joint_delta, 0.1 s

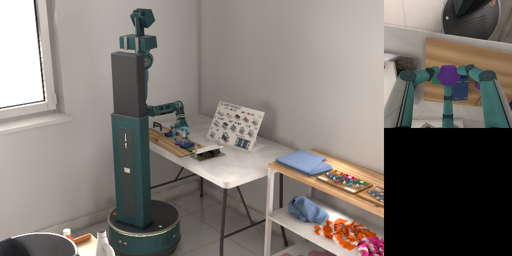R joints 62 -12 115 -38 -89 -110, 133 -248 86, 0 0 -100, 72 70 0, 42, tips 0 -28 152, 26 15 152, -26 15 152. Torso joints 743. Base. Camera -2678 -1930 1288, 82 47 -32, 49 -87 0

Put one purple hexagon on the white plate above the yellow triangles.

R565568473540541371486t500509497i488494495m512494495 B500500500
